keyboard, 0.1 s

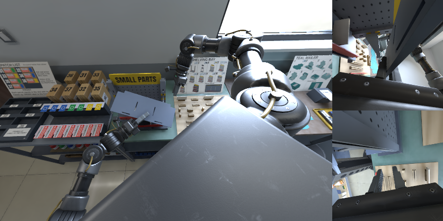R 55 554 515, -24 91 -34, -13 32 94, 26. L -102 513 321, 74 -7 67, 21 -92 -32, 8. Base. Head -41 56. Camera 795, 0 83 56, 100 0 0

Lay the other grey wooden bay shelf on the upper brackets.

R> d6 f15 w17 i2 l3 L> a6 w5 k2 q2 l2 x8
